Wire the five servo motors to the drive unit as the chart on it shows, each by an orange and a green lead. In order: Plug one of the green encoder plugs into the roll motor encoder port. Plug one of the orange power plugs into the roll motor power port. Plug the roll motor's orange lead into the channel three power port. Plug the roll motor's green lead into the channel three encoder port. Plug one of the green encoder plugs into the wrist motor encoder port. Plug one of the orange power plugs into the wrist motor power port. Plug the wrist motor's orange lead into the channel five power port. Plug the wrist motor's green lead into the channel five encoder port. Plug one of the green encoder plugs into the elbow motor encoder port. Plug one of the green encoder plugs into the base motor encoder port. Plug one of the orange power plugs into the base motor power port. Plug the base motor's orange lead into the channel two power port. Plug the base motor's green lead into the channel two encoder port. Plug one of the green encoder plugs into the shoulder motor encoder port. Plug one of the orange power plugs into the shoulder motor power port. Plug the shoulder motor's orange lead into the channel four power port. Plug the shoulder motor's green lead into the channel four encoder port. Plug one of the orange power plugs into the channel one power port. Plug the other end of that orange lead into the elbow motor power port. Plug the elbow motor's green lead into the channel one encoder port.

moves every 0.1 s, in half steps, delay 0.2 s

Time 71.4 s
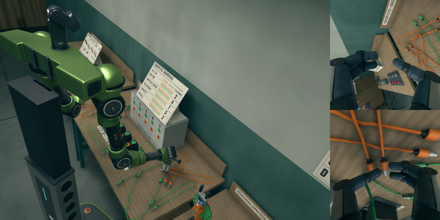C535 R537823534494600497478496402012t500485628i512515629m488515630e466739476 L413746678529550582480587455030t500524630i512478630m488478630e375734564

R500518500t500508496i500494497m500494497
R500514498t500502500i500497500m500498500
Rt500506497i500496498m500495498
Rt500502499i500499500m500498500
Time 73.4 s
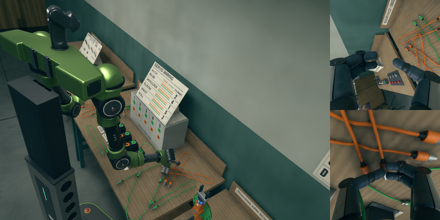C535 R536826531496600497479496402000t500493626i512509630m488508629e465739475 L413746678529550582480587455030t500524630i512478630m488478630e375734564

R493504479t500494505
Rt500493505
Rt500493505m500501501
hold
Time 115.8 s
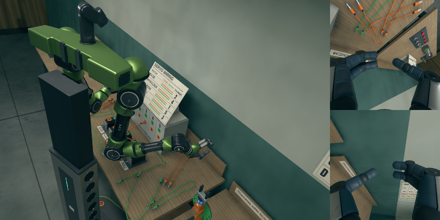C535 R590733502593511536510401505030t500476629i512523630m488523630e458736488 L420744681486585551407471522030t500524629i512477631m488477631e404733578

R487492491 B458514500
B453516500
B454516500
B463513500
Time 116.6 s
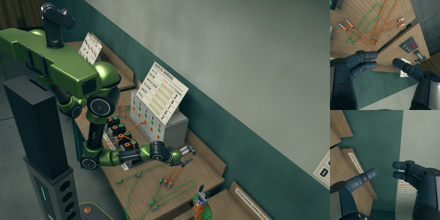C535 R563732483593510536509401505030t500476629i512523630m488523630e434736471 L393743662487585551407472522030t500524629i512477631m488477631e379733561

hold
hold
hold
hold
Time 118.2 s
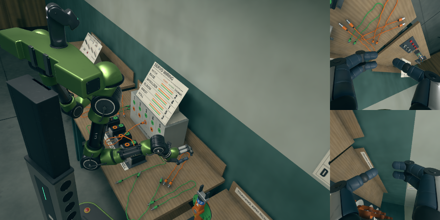C535 R559739490592529526530405500028t500477629i512522630m488522631e432735468 L396744664486585551407471522030t500524629i512477631m488477631e379733562

R383572544506544557500m500501500
R373574541506544555500i500501500
R367576538506544553500
R361578534508544551500
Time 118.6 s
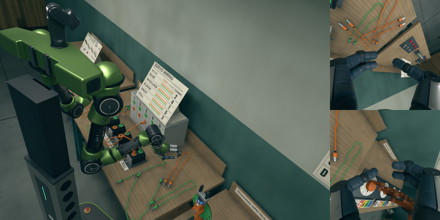C535 R542752498581558505558420485027t500477630i512522631m488521630e432735461 L396744664486585551407471522030t500524629i512477631m488477631e379733562

R358578528508542549500
R354576521510542549500
R354574515510542549500
R353574507512542551500
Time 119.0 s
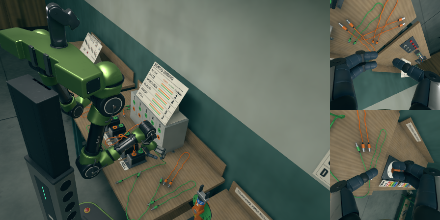C535 R518765504560579489572441464028t500477630i512522630m488522630e431734453 L396744664486585551407471522030t500524629i512477631m488477631e379733562

R354574501514542551500
R352574497516544551500
R354576497516544549500
R360580496517544547500
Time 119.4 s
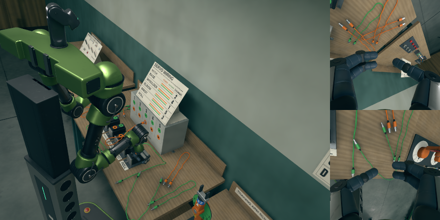C535 R492779505531593482574464443028t500477630i512522630m488522630e428731444 L396744664486585551407471522030t500524629i512477631m488477631e379733562

R374584495515540543500
R412594496512528531500
R454604499507516519500
R484612499
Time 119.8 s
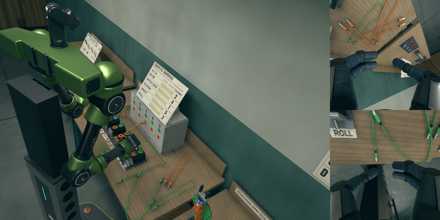C535 R468792505500599486563489423028t500477630i512522630m488522630e422725434 L396744664486585551407471522030t500524629i512477631m488477631e380733562

R496612500
R498602498
R498586498
R498554498
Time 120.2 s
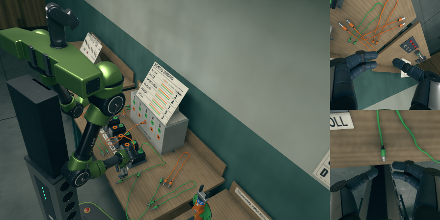C535 R462811505491599488559496419028t500477630i512522630m488522630e423726436 L396744664486585551407471523030t500524629i512477631m488477631e380733562

R498526498
hold
hold
hold
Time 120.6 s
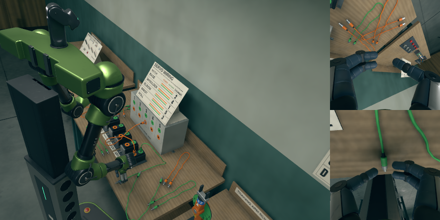C535 R461822505491599489558496419028t500477630i512522630m488522630e425728439 L396744664486585551407471523030t500524629i512477631m488477631e380733562

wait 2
R502500498
hold
R502500498
hold
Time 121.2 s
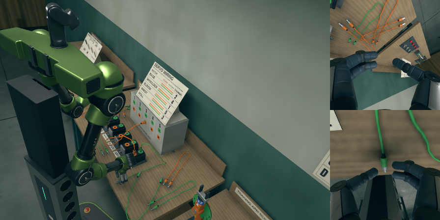C535 R462823505491599489558496419028t500477630i512522630m488522630e425728439 L396744664486585551407471522030t500524629i512477631m488477631e380733562

hold
R504508502
R506518504500502498500
R506526504
R504528502
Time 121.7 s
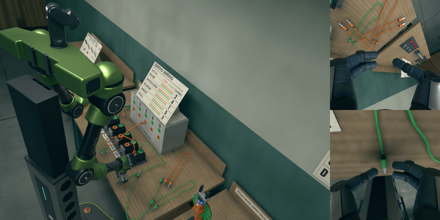C535 R462824505491599489558496419028t500477630i512522630m488522630e425728439 L396744664486585551407471522030t500524629i512477631m488477631e380733562

R500528500
R500528498
R500520498
hold
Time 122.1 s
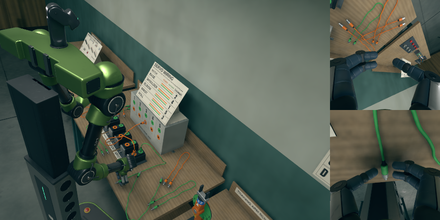C535 R463828505492599489558495418028t500477630i512522630m488522630e427730441 L396744664486585551407471523030t500524629i512477631m488477631e380733562

hold
hold
Rt500498501
hold
Rt500503501i500495500m500495500
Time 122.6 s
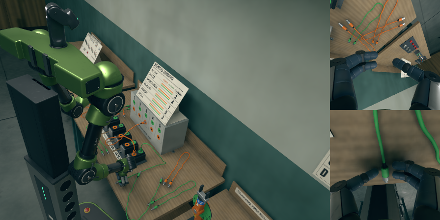C535 R463830506492599489558496419027t500478629i512522630m488522630e428730442 L396744664486585551407471523030t500524629i512477631m488477631e380733562

R500504498
Ri500495500
Rt500504501i500495500m500495500
Rt500504501i500495500m500495500
Ri500495500
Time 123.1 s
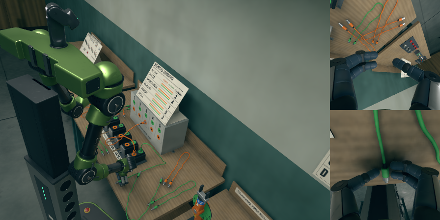C535 R463830506492599489558496419020t500481628i512518630m488518630e428730442 L396744664486585551407471523030t500524629i512477631m488477631e380733562

Rt500504501i500495500m500495500
Rt500501501i500495500m500495500
Rt500499501i500499500m500499500
Rt500507496i500495497m500495497
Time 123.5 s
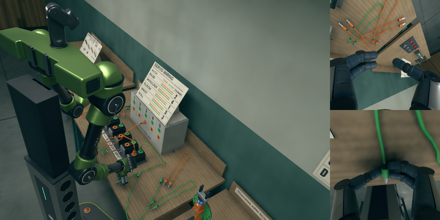C535 R463830506492599489558496418011t500485629i512513631m488514631e428730442 L396744664486585551407471522030t500524629i512477631m488477631e380733562

Rt500515490i500489493m500489493
Rt500520485i500485490m500485490
Rt500517487
Rt500517488i500485491m500485491
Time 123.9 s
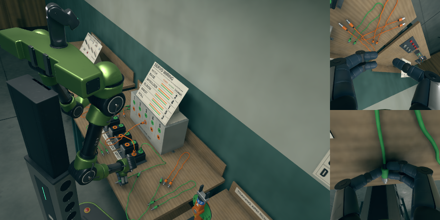C535 R463830506492599489558496418008t500487627i512511630m488512630e428730442 L396744664486585551407471523030t500524629i512477631m488477631e380733562

Rt500516489
hold
hold
R498500498
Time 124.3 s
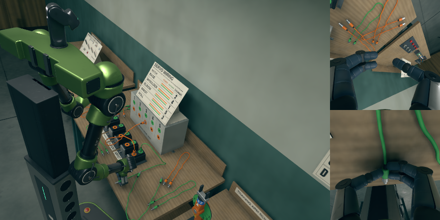C535 R463830506492599489558495418006t500489626i512511629m488512630e428730442 L396744664486585551407471522030t500524629i512477631m488477631e380733562

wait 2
R498472498
R498444498
R500414498
R500398498
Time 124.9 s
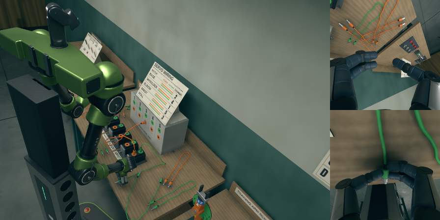C535 R463828505492599489558495418006t500489626i512511630m488512630e428730441 L396744664486585551407471523030t500524629i512477631m488477631e380733562

R500388498
R500386502502498500500
R505388512504486496500
R510392525509472491500
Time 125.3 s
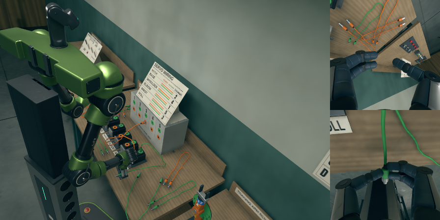C535 R463811505492599489558496419006t500489626i512511630m488512630e423727437 L396744664486585551407471522030t500524629i512477631m488477631e380733562

R517400541513454485500
R520410554517442481500
R519418564520436477500
R519424570522434476500
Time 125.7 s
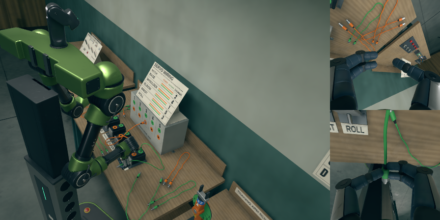C535 R465792511500600494572496430006t500489626i512511630m488512630e424726434 L396744664486585551407471522030t500524629i512477631m488477631e380733562

R517430575520432475500
R516434579520432473500
R514440583520432473500
R514448585520434473500
